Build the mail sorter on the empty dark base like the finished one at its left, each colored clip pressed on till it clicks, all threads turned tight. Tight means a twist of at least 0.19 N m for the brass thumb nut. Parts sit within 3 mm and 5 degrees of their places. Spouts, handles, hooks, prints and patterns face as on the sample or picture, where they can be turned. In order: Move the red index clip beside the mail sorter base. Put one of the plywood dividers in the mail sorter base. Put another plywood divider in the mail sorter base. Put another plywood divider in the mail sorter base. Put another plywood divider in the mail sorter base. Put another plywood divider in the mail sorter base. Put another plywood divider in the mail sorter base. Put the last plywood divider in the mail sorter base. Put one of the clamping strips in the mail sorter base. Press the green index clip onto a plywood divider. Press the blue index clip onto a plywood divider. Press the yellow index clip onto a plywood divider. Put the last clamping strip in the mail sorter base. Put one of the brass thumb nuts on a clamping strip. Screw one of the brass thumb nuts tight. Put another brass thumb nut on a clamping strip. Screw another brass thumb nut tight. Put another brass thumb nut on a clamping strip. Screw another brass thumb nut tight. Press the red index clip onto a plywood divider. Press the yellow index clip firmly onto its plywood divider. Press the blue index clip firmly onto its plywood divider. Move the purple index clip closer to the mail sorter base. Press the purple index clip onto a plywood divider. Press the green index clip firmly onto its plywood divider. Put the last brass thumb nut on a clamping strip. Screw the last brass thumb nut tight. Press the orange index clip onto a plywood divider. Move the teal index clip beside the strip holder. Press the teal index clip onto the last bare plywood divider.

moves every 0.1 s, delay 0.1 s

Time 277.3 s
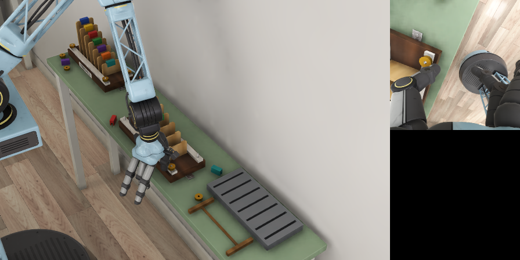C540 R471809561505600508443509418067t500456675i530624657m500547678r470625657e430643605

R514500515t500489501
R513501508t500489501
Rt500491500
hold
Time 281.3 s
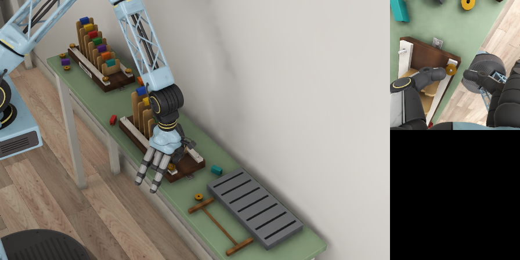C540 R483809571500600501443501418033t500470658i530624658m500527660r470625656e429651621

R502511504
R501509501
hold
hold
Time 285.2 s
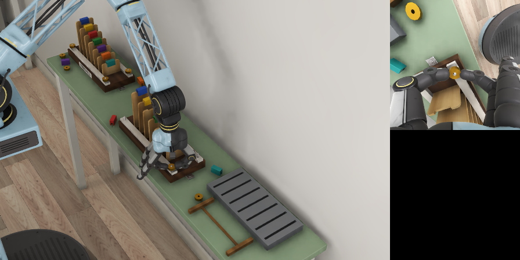C540 R483812572500600501400500491020t500477657i530605672m500520661r470598675e429661632

Rt500499500m500499499
Rm500500499
Rt500495500i500502499m500503499r500502499
Rt500494500i500510493m500505499r500514492
Rt500495500i500513490m500505499r500520487
Rt500498500i500511492m500503500r500519487
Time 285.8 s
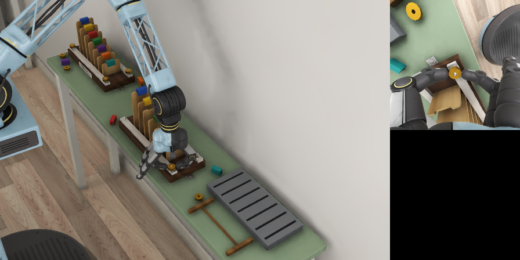C540 R483812572500600501400500491027t500473657i530608670m500524660r470601674e429661632

R499500500500494500500t500500501i500510492m500501501r500514489
R499500500500482500500i500507494m500499501r500509493
R500500499500473500500i500504496
R500500499500469500500t500501500i500504496r500503497
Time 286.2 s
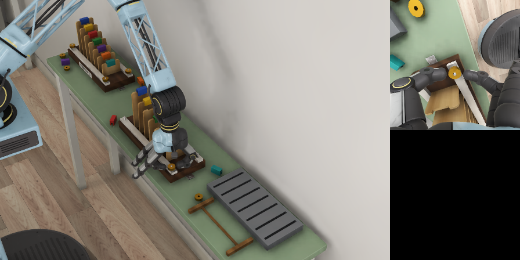C540 R483812572500600501403500475032t500471658i530621660m500527660r470623659e429659630

R500500500500469500500e501493490
R500500500500470500500
R500500500500470500500
R500499500500470500500
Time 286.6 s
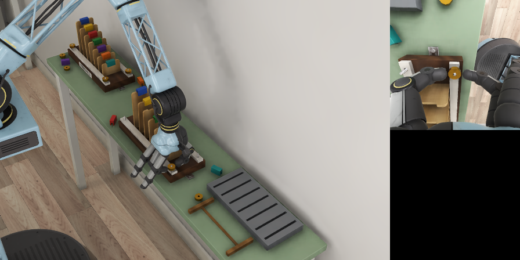C540 R483812572500600501420500440031t500472658i530621661m500526660r470624657e430657626

R500499500500476500500t500503500i500504496m500496500
R500500500500488499500t500505500m500495500
Rm500495500
R500500500500500500500t500504500m500495500
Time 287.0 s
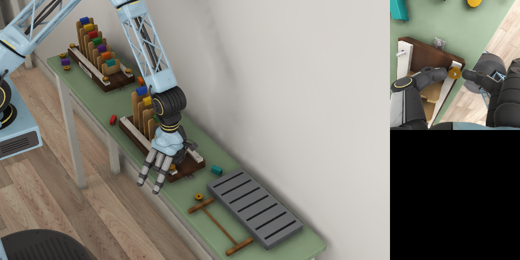C540 R483812572500600501443501418025t500474658i530620661m500522660r470624657e430653621

Rt500499500m500495500
Rt500502498i500504496m500494497r500499501
R500500500500507500500t500509494i500501499m500482490r500495504
R500500500500519500500t500517490i500497502m500473482r500493506
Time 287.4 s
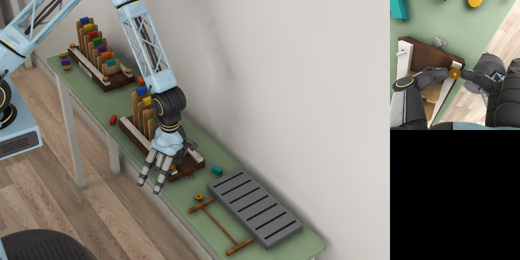C540 R483812571500600501443501418021t500475658i530620661m500520660r470624657e430654622

R500499501500527500500t500518490i500494504m500472481r500492506
R500499501500530500500t500519490i500494505m500470481r500492506e497510516
R500499500500525500500i500497502r500492506
Ri500499501r500492505
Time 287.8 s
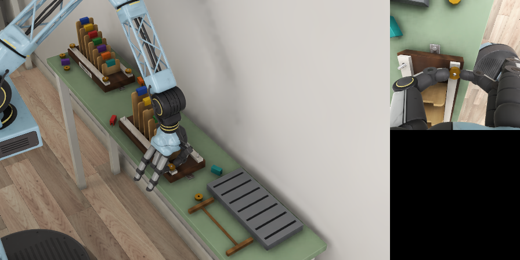C540 R483812572500600501420501440018t500477657i530610669m500519659r470616664e430656625

Rr500492505
Rt500518490i500497502r500492505
Ri500498501r500492505
R500499500500508500500r500492504
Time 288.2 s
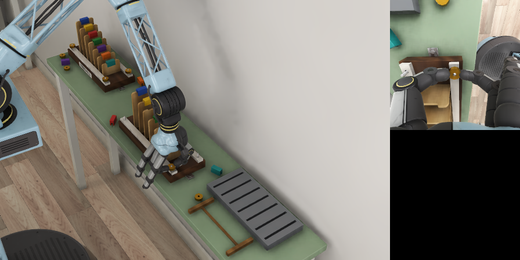C540 R483812572500600501414501449018t500478657i530609670m500519660r470607670e429657627

R500499500500519501500i500498501r500491504
R501499500500528501500i500496502r500493504
R501499500500531500500e498511514
R500499500500525500500i500496502
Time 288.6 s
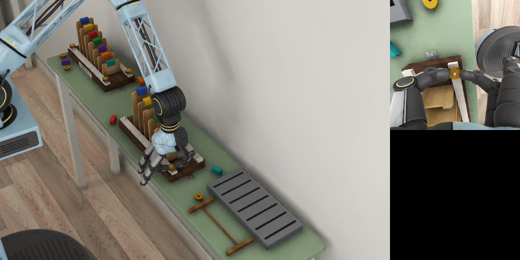C540 R483812572500600501405500468018t500478657i530606671m500519660r470597675e429659629

R500499500500514500500i500495502
hold
Ri500495502
Ri500495502m500469480
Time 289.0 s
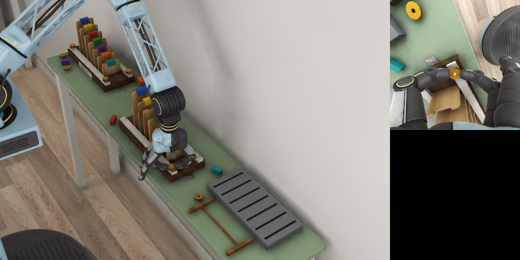C540 R483812572500600501401500490018t500478657i530599674m500519660r470595677e429661632

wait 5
Rt500510495m500481490
Rt500501500m500497500
Rt500499500m500499500
Rm500500499
Rt500499499
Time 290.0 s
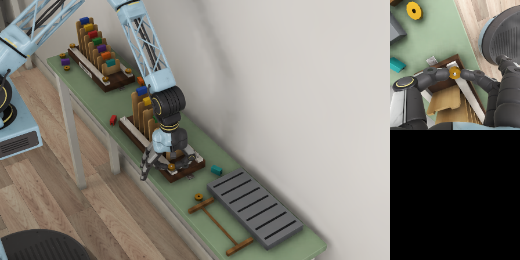C540 R483812572500600501401500490021t500476658i530595676m500521661r470595677e429661632

Rm500500499
R500500500t500496499m500503499
Rt500494500i500514493m500506499r500514492
Ri500520489r500517491
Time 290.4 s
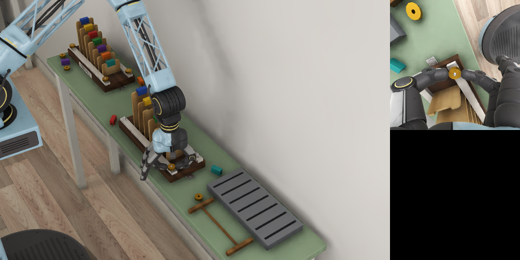C540 R483812572500600501400500491025t500474657i530595676m500523660r470595676e429661632

Rt500498501i500520488m500503500r500517490
R500497500t500499501i500516489m500502500r500516489
R500492499t500496500i500511491m500504500r500511491
R502488496t500493500i500508493m500507500r500510491
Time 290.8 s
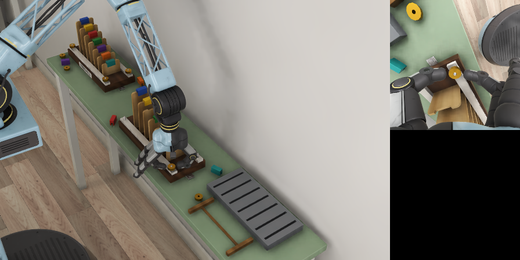C540 R483811572500600501400500491034t500470658i530621660m500528660r470618663e428660632

R506490490500500501500t500490505m500510505r500506495
R510494485500500502500t500488511i500505496m500511510
R512497483t500489515m500512515r500502498
R512498484500500502500t500489514m500511514
